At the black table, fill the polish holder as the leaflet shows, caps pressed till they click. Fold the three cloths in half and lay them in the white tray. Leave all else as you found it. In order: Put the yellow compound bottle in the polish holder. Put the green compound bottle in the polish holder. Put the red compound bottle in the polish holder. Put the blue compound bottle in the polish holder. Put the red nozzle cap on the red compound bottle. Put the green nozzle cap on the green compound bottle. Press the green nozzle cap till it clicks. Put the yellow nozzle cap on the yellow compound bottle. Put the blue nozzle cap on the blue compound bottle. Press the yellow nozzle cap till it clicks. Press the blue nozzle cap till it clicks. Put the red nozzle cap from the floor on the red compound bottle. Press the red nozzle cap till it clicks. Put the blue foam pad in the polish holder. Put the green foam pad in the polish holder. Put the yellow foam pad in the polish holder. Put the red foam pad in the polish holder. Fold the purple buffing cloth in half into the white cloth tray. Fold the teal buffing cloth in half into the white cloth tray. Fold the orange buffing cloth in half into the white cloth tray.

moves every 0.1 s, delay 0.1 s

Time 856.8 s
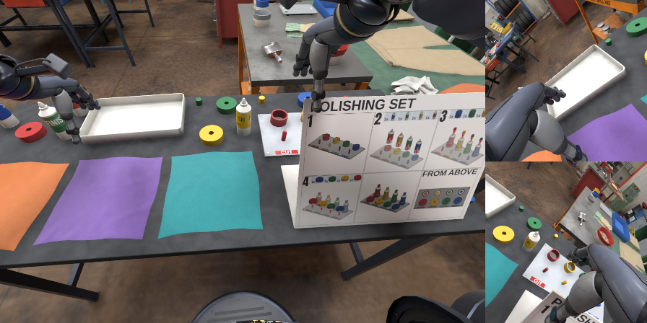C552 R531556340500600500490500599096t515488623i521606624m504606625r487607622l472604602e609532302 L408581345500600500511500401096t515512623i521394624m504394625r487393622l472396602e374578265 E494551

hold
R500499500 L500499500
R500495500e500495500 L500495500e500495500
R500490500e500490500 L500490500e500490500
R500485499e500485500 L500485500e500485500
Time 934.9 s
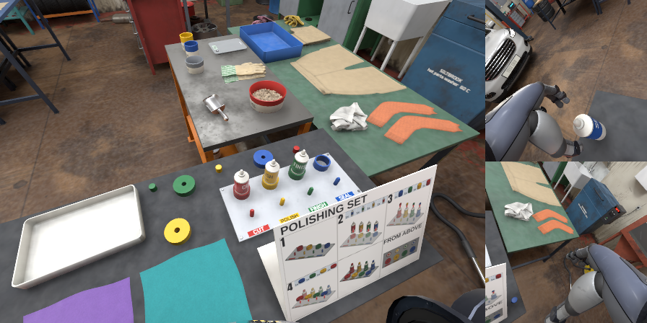C552 R633560305500600500552500585096t515488623i521606624m504606625r487607622l472604602e635559221 L275625271500600500595500468069t515495624i524411625m506411625r490460566l479461560e362551221 E494551

L501520500
L501520500
L500519500
L500518499
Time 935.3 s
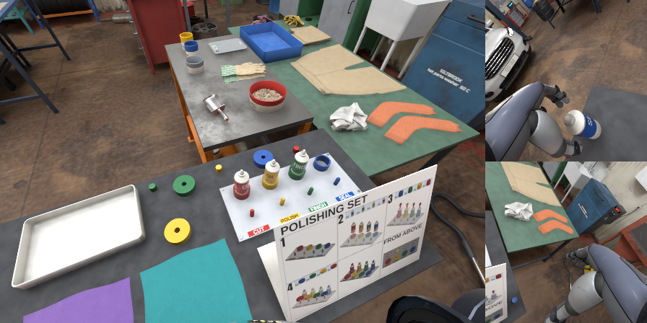C552 R633559305500600500552500585096t515488623i521606624m504606625r487607622l472604602e635559221 L276634271500600500595500468069t515495624i524411625m506411625r490460566l479461560e361553224 E494551

L500517500
L500513500
L500509500
L500504500
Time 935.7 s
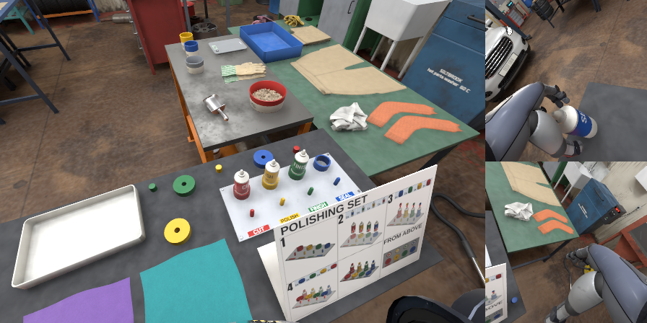C552 R633559305500600500552500585096t515488623i521606624m504606625r487607622l472604602e635559221 L276640271500600500595500468069t515495624i524411625m506411625r490460566l479461560e361556228 E494551

hold
hold
L500500500
hold
hold
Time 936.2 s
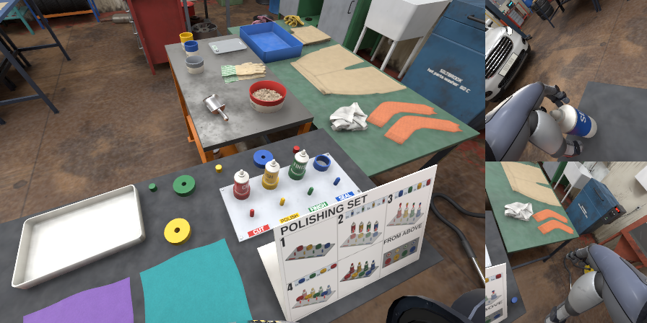C552 R633560305500600500552500585096t515488623i521606624m504606625r487607622l472604602e635559221 L276641271500600500595500468069t515495624i524411625m506411625r490460566l479461560e361556229 E494551

Lt500496500i500505500m500504500
Lt500495500m500505500
Lt500495500i500505500m500505500
Lt500495500i500505500m500505500
Lt500496500i500505500m500505500
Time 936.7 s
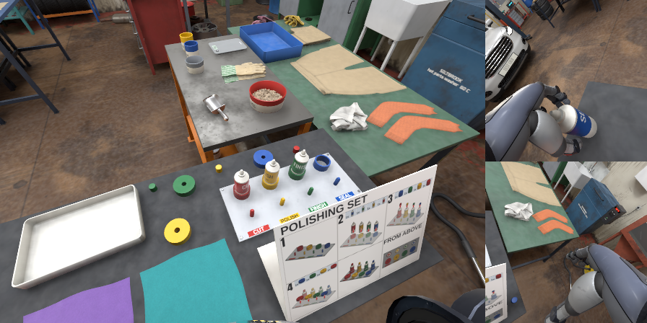C552 R633559305500600500552500585096t515488623i521606624m504606625r487607622l472604602e635559221 L276641271500600500595500468060t515491624i524416625m506416626r490460566l479461560e361556229 E494551

Lt500496500i500505500m500505500
Lt500496500i500505500m500505500
Lt499496500i500505500m500505500
Lt499496500i500505500m500505500
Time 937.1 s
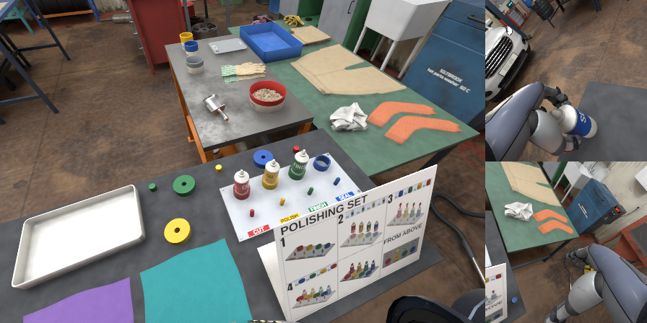C552 R633559305500600500552500585096t515488623i521606624m504606625r487607622l472604602e635559221 L276641271500600500595500468049t516486624i524423625m506422626r490460566l479461560e361556229 E494551

Lt500496500i500505500m500505500
Lt500496500i500499500m500506500
Lt501500500i500501500m500501500
Lt501492499i499505500m500503499r500500499l500500499
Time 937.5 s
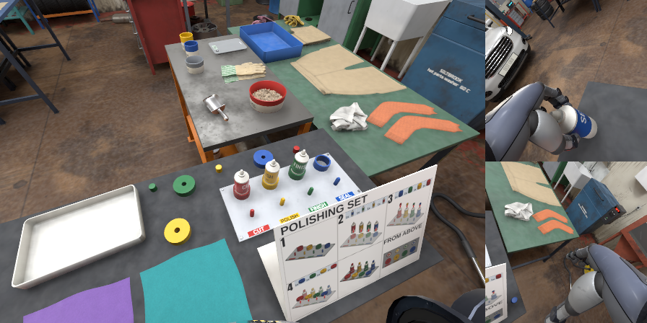C552 R633559305500600500552500585096t515488623i521606624m504606625r487607622l472604602e635559221 L276641271500600500595500468042t515483625i524426626m506427626r490460566l479461560e361556229 E494551

Lt501483497i499509498m500507497r500500497l500500497
Lt501480496i499509498m500509497l501500497
Lr500500497
Lt501480496i499510498m500510497r500500497l501499498
Li499511498l501500498
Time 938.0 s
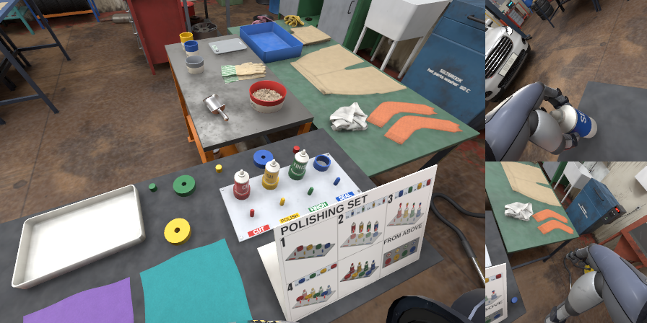C552 R633559305500600500552500585096t515488623i521606624m504606625r487607622l472604602e635559221 L276641271500600500595500468038t515481624i524427625m506428625r490460563l479461557e361556229 E494551

Lt501480496r500500497l500500498
Lt502479496r500500497l500500498
Lt502479495m499510497l500500498
Lt502478495r500499497l500499498
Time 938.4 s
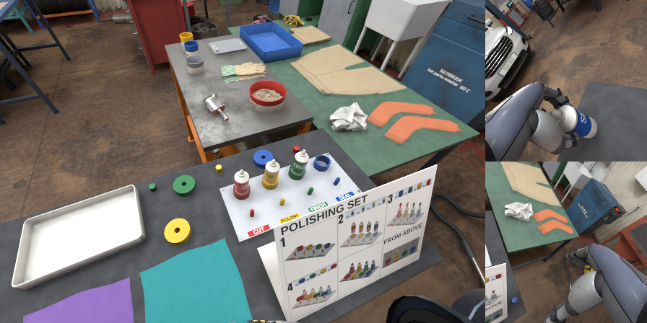C552 R633559305500600500552500585096t515488623i521606624m504606625r487607622l472604602e635559221 L276641271500600500595500468038t514481624i524428625m507429625r490460560l479460554e361556229 E494551

Li499511498m499511497l500499498
hold
Lr499499499l500499499
L500498500
L500491500
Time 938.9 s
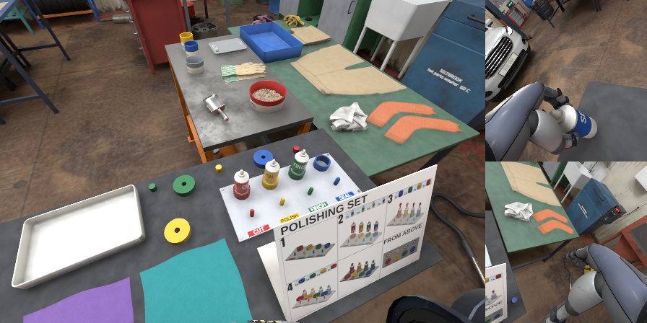C552 R633559305500600500552500585096t515488623i521606624m504606625r487607622l472604602e635559221 L276641271500600500595500468038t515481624i524428625m506429625r490459557l478459551e361556229 E494551

L501482500i498512497r500498499
L502471499
L503462499
L504455500500501500500
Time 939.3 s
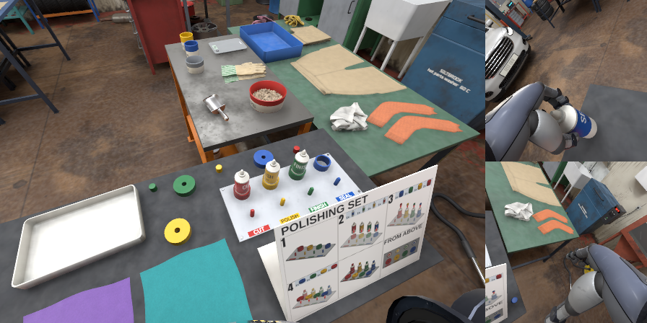C552 R633559305500600500552500585096t515488623i521606624m504606625r487607622l472604602e636559221 L276634271500600500595500468037t515481624i524428625m505429625r490457556l478458551e362553224 E494551

L508453502500502500500
L519458506500505500500e504493470
L531466510500508500500
L540478513500510500500
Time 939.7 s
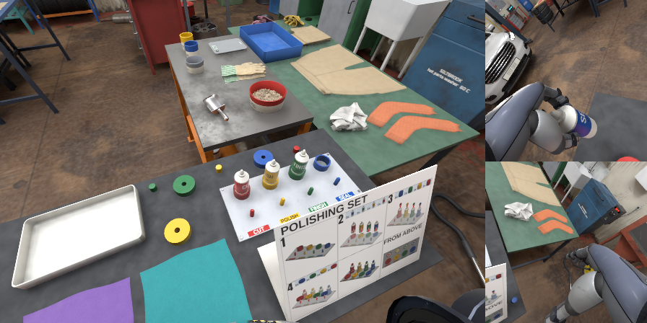C552 R633559305500600500552500585096t515488623i521606624m504606625r487607622l472604602e635559221 L280616272500600500594500465037t515481624i524428625m505429625r490457556l478458551e363549213 E494551

L545488515500512499500
L547493517500512499500
L547494517500512499500
L547494517500513499500
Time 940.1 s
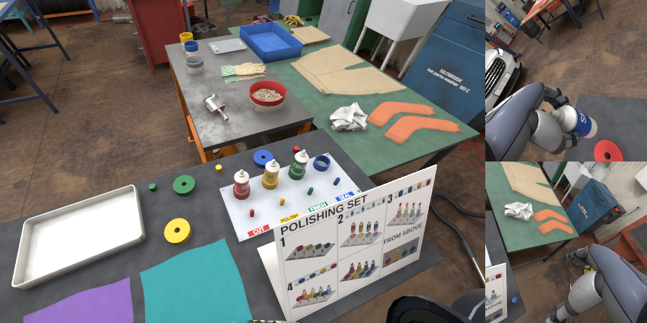C552 R633560305500600500552500585096t515488623i521606624m504606625r487607622l472604602e635559221 L298609278499600500587500450037t515481624i524428625m505429625r490457556l478458551e366546202 E494551

L547494517500513499500e505499488
L548494516500512499500e504502490
L547494516500512499500
L547494517500513499500
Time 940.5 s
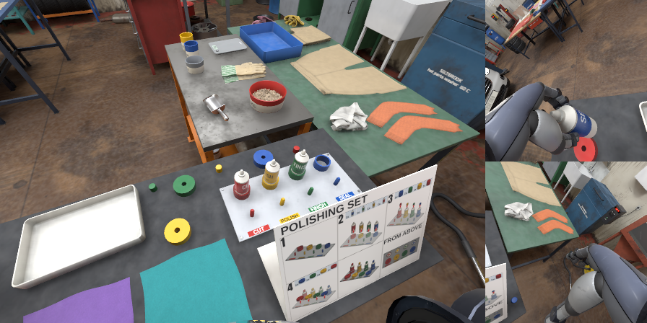C552 R633560305500600500552500585096t515488623i521606624m504606625r487607622l472604602e635559221 L319606286500600500576500435037t515481624i524428625m505429625r490457556l478458551e369545196 E494551

L547494517500512499500
L546493517500512500500
L546493516500512500500
L547493516500512499500
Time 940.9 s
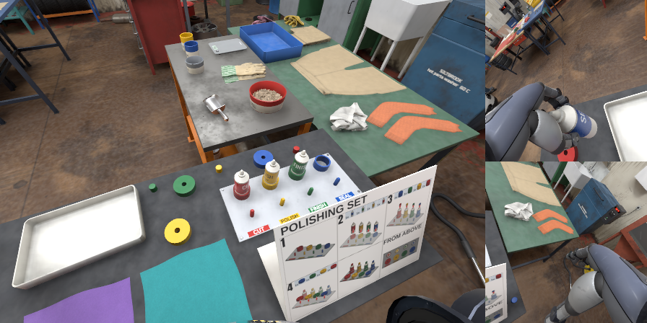C552 R633560305500600500552500585096t515488623i521606624m504606625r487607622l472604602e635559221 L339604293499600500563500422037t515481624i524428625m505429625r490457556l478458551e369544195 E494551

L547493516500512499500e497503506
L546493517500513499500e496505508
Re500502500 L546493517500513500500e495505513
L547493517500512500500e493505515
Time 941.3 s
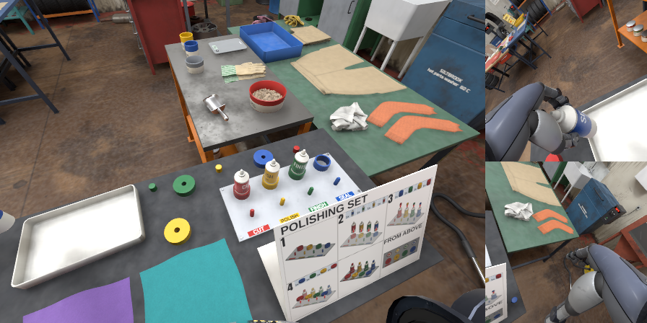C552 R633559305500600500552500585096t515488623i521606624m504606625r487607622l472604602e635559222 L359600300500600500547500412037t515481624i524428625m505429625r490457556l478458551e368544198 E494551

L546493516500512499500
L542495514500511499500
L538495513500510500500
L530496511500508500500
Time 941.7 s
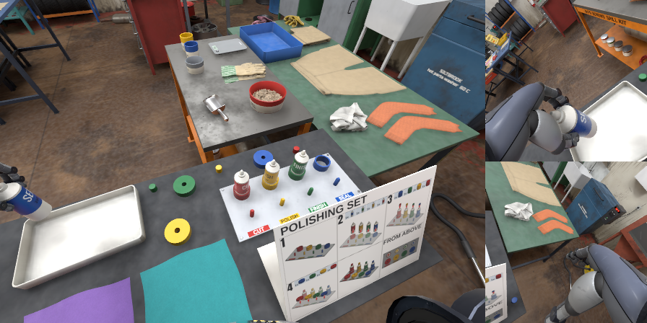C552 R633560305500600500552500585096t515488623i521606624m504606625r487607622l472604602e635559221 L379599307500600500531500405037t515481624i524428625m505429625r490457556l478458551e365547206 E494551

L521496508500505499500
L511498503500503499500
hold
hold
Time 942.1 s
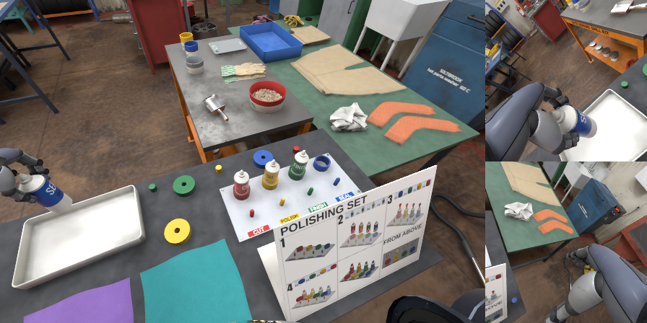C552 R633560305500600500552500585096t515488623i521606624m504606625r487607622l472604602e635559221 L388597310500600500523499403037t515481624i524428625m505429625r490457556l478458551e363548211 E494551

L499499500
B500500499
B500500492
B500500479
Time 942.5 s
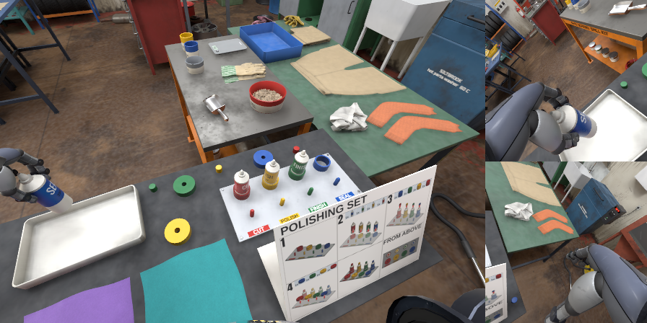C552 R633560305500600500552500585096t515488623i521606624m504606625r487607622l472604602e635559221 L388597310500600500523500403037t515481624i524428625m505429625r490457556l478458551e363548211 E494551

R501500499 L501499500 B500500464
R502500498 B500500451
L502499501 B500500441
B500500433
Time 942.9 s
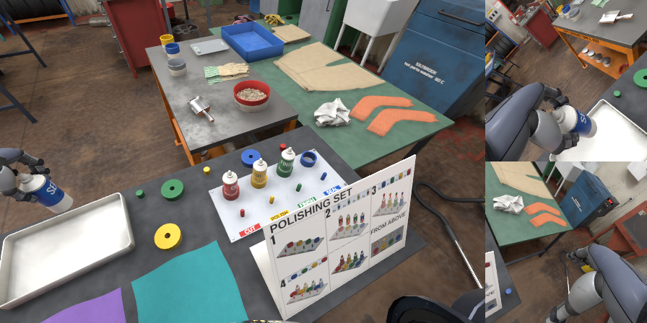C552 R633560305500600500552500585096t515488623i521606624m504606625r487607622l472604602e635559221 L388597311501600500523500403037t515481624i524428625m505429625r490457556l478458551e364548211 E494551

R501500499 B500500428
B500500426
R500500499 B500500428
B500500433
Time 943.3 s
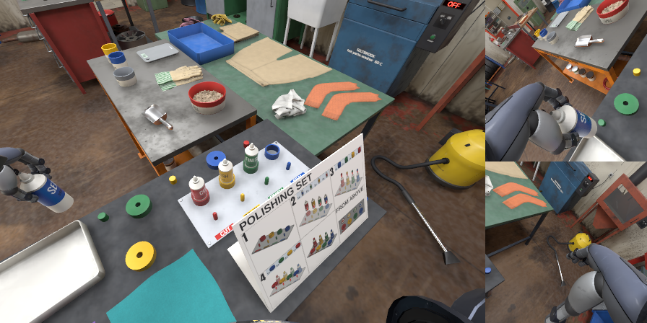C552 R633560305500600500552500585096t515488623i521606624m504606625r487607622l472604602e635559221 L388597311500600500522500403037t515481624i524428625m505429625r490457556l478458551e363548212 E494551

B500500441
B500500452
R499500501 B500500465
L499499499 B500500479
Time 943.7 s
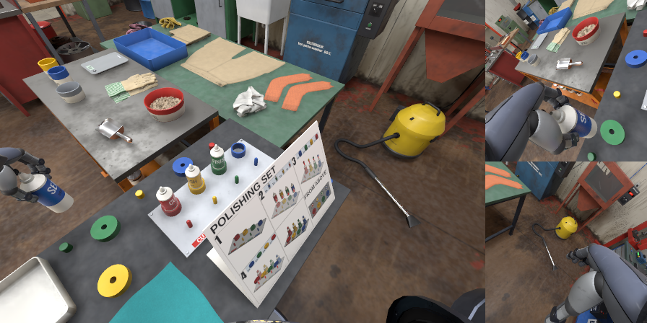C552 R633560305500600500552500585096t515488623i521606624m504606625r487607622l472604602e635559221 L388597311500600500523499403037t515481624i524428625m505429625r490457556l478458551e363548212 E494551

hold
R499500501 L499499499
hold
hold
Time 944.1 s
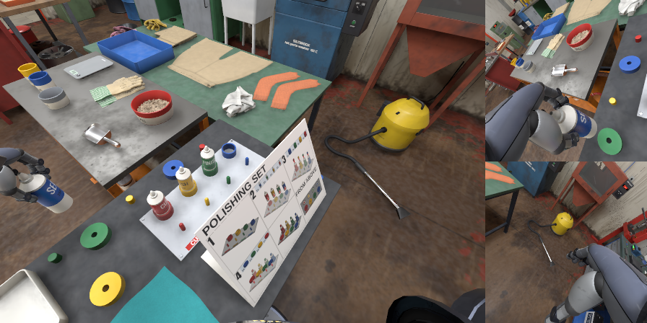C552 R633560305500600500552500585096t515488623i521606624m504606625r487607622l472604602e635559221 L388597311500600500523500403037t515481624i524428625m505429625r490457556l478458551e363548212 E494551

hold
L507499504500501500500
L515499510500502500500
L524499516500503500500t501478495m501510497
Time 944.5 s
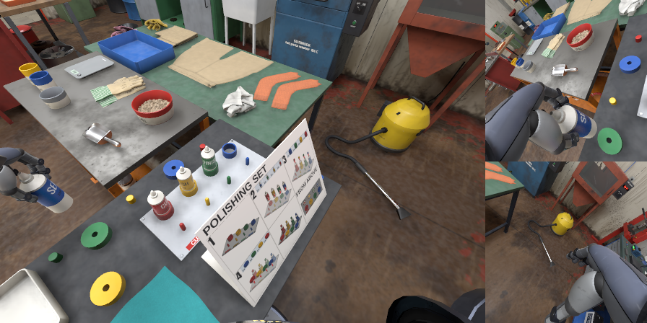C552 R633560305500600500552500585096t515488623i521606624m504606625r487607622l472604602e635559221 L389597311500600500522500402037t515481624i524428625m505429625r490457556l478458551e363548213 E494551

L531499521500504500500
L537499524500505500500
L540499526500506500500
L541498527500506500500
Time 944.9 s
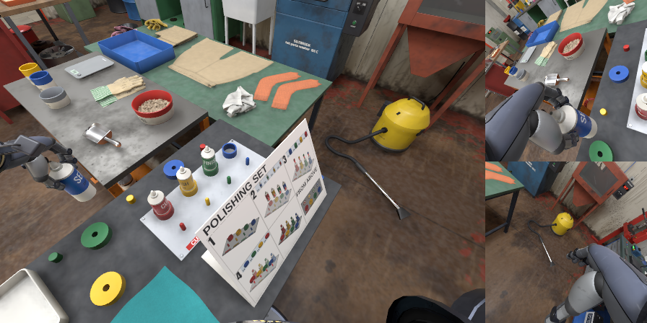C552 R633560305500600500552500585096t515488623i521606624m504606625r487607622l472604602e635559221 L402597319500600499516499401037t514481624i524428625m507429625r490457556l478458551e361550227 E494551

L542498527500506500500
L542498527501506500500
L541498527501506500500e513504549
L541498527501506500500e516501548
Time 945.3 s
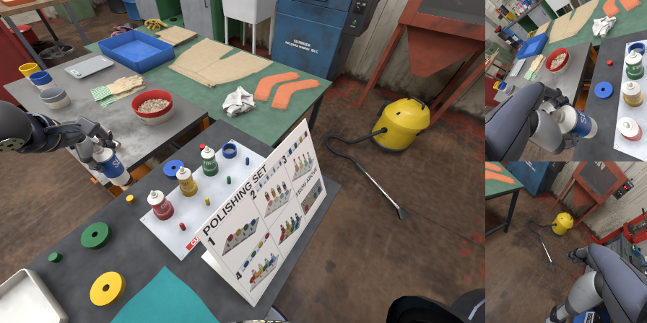C552 R633560305500600500552500585096t515488623i521606624m504606625r487607622l472604602e635559221 L420597331500600500507500400037t514481624i524428625m507429625r490457556l478458551e364555250 E494551

L541499526500506500500
L541499526500506500500
L541498527500506500500
L541499528501506500500
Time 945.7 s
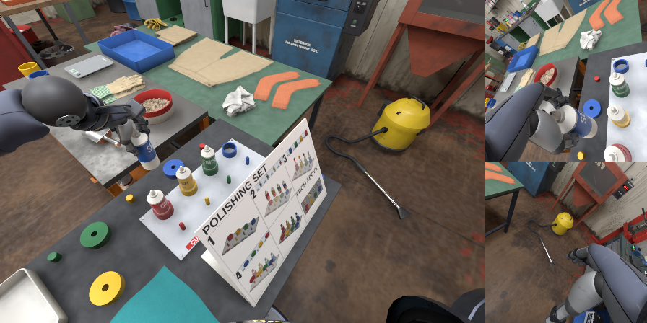C552 R633559305500600500552500585096t515488623i521606624m504606625r487607622l472604602e635559221 L437596343500600500498500400037t514481624i524428625m507429625r490457556l478458551e372555270 E494551

L540499528501506500500
L539499529500505500500
L537498531500505500500
L536499534501505500500e534499530
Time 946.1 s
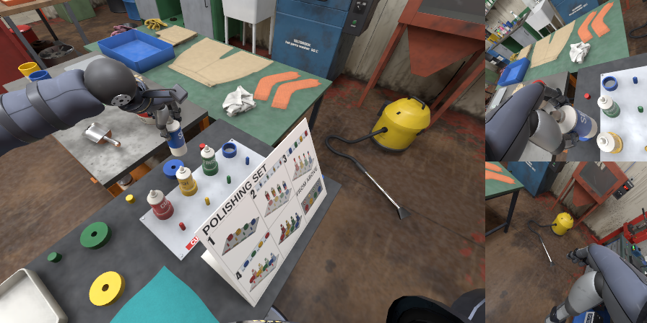C552 R633559305500600500552500585096t515488623i521606624m504606625r487607622l472604602e635559221 L455595356500600499489499401037t514481624i524428625m507429625r490457556l478458551e385557287 E494551

L534499535501505499500e534496527
L533499535501504499500t503478495
L533499535501504500500
L533501536501504500500
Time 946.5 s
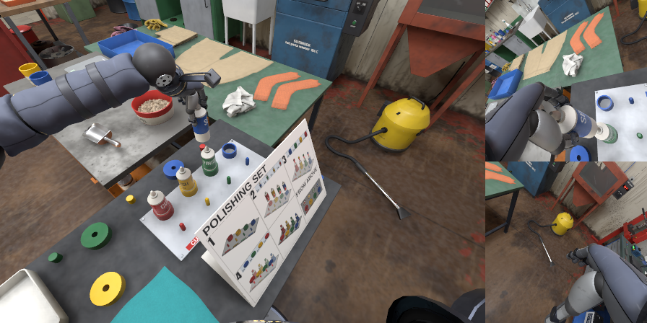C552 R633560305500600500552500585096t515488623i521606624m504606625r487607622l472604602e635559221 L470596371500600499482499402037t514481624i524428625m507429625r490457556l478458551e400556300 E494551

L532505535501504500500
L527517529501504500500
L520530522
L510542513501501499500
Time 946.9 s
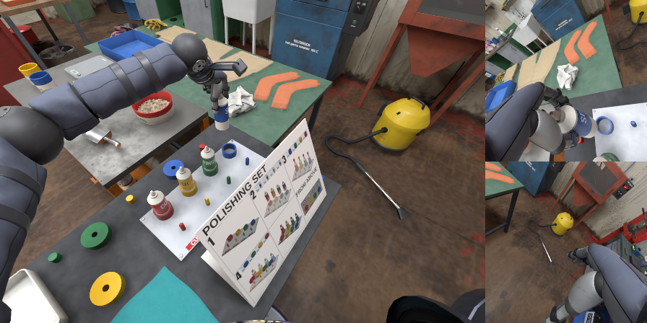C552 R633560305500600500552500585096t515488623i521606624m504606625r487607622l472604602e635559221 L483600385500600500476499403037t515481624i524428625m507429625r490457556l478458551e417558308 E494551

L502547505e507521499
L498546500
L499539499
L499531499500500500500
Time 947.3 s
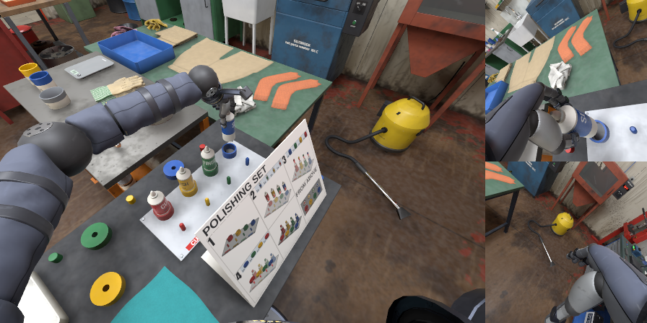C552 R633560305500600500552500585096t515488623i521606624m504606625r487607622l472604602e635559221 L487619389500600500475500403037t515481624i524428625m507429625r490457556l478458551e423567308 E494551

L500521500
L500511500
hold
L499499499
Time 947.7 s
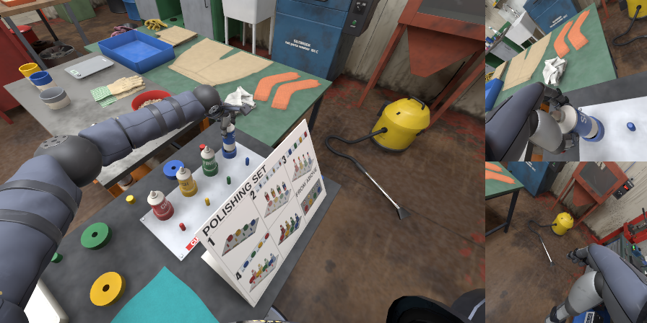C552 R633560305500600500552500585096t515488623i521606624m504606625r487607622l472604602e635559221 L486629389500600500475500403037t515481624i524428625m507429625r490457556l478458551e424572307 E494551

hold
hold
hold
L500500500
L499502500
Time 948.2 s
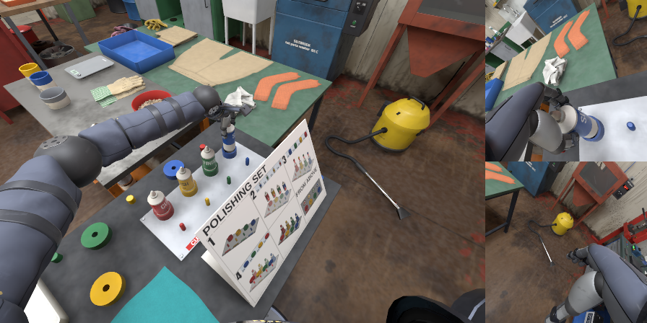C552 R633560305500600500552500585096t515488623i521606624m504606625r487607622l472604602e635559221 L486629389500600500475500403037t515481624i524428625m507429625r490457556l478458551e424572307 E494551

L499505500
L499505500
L500505500
L500505500501500501500
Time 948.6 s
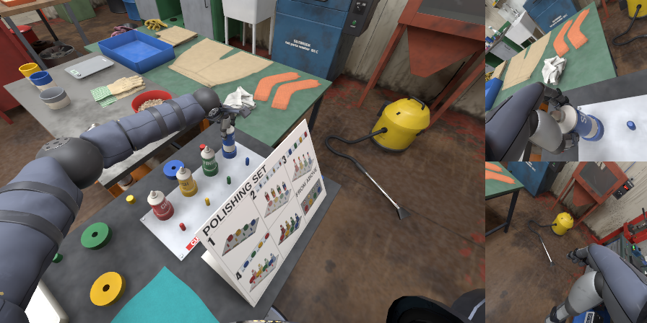C552 R633560305500600500552500585096t515488623i521606624m504606625r487607622l472604602e635559221 L486631389500600500475500403037t515481624i524428625m507429625r490457556l478458551e424573307 E494551

L500505500
L500504500500500500500
L500505499
L500505499
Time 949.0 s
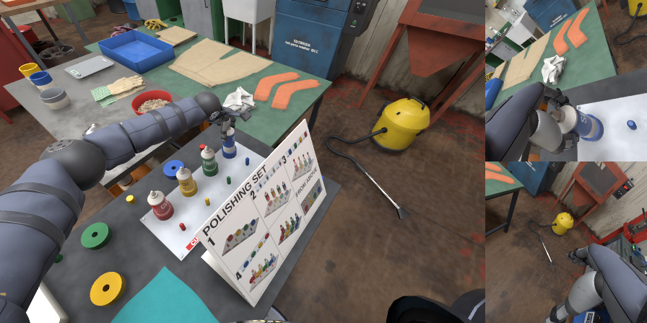C552 R633560305500600500552500585096t515488623i521606624m504606625r487607622l472604602e635559221 L486633389499600500475500403037t515481624i524428625m507429625r490457556l478458551e425574307 E494551

L500505500
L500505500
L500505500
L500504500
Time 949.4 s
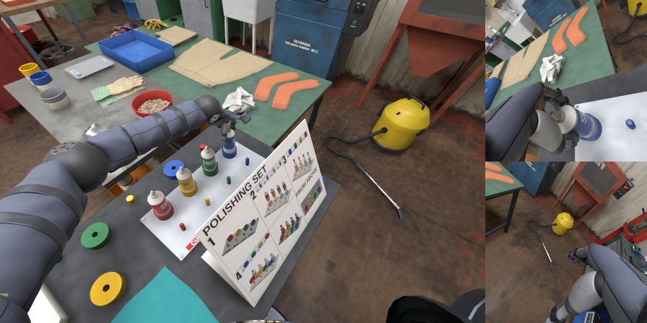C552 R633560305500600500552500585096t515488623i521606624m504606625r487607622l472604602e635559221 L486636389500600500475500403037t515481624i524428625m507429625r490457556l478458551e426576307 E494551

L500504500
L499505499
L499505499
L500503500
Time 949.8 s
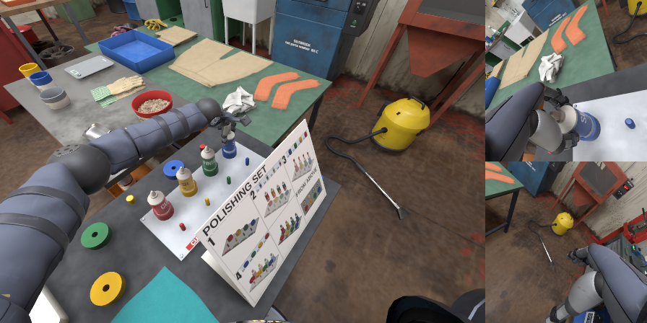C552 R633560305500600500552500585096t515488623i521606624m504606625r487607622l472604602e635559221 L486638389500600500475500403037t515481624i524428625m507429625r490457556l478458551e426577306 E494551

L500501500
hold
hold
Lt502485497i499508498m500507498
Lt500497500i500502500m500502500
